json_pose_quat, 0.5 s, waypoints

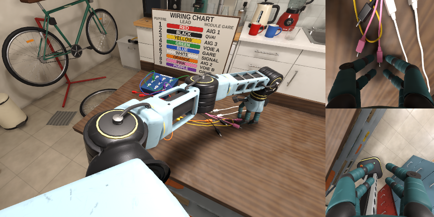R 396 -286 195, 0 0 -100, -23 -97 0, 25, tips 19 -20 131, 19 20 131, -19 20 131, -19 -20 131. L 625 349 16, 0 0 -100, 52 85 0, 22, tips 18 19 130, 19 -19 131, -19 -15 130, -19 15 130. Base. Head 66 44. Camera 87 75 531, 29 66 -69, 92 -40 0
{"right": {"position": [0.396, -0.286, 0.195], "rotation": [0.000, -0.993, 0.115, 0.000], "gripper": 0.025, "thumb": [0.019, -0.020, 0.131], "index": [0.019, 0.020, 0.131], "middle": [-0.019, 0.020, 0.131], "ring": [-0.019, -0.020, 0.131]}, "left": {"position": [0.625, 0.349, 0.016], "rotation": [0.000, -0.271, -0.962, 0.000], "gripper": 0.022, "thumb": [0.018, 0.019, 0.130], "index": [0.019, -0.019, 0.131], "middle": [-0.019, -0.015, 0.130], "ring": [-0.019, 0.015, 0.130]}, "base": [0.000, 0.000, 0.000], "head": [1.156, 0.760]}

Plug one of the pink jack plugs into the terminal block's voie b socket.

{"right": {"thumb": [0.019, -0.021, 0.131], "index": [0.019, 0.021, 0.130], "middle": [-0.019, 0.021, 0.131], "ring": [-0.019, -0.021, 0.131]}, "left": {"position": [0.608, 0.358, 0.041], "rotation": [0.000, -0.271, -0.963, -0.001], "gripper": 0.024, "thumb": [0.018, 0.020, 0.131], "index": [0.019, -0.021, 0.131], "middle": [-0.019, -0.019, 0.131], "ring": [-0.019, 0.020, 0.131]}, "head": [1.154, 0.760]}
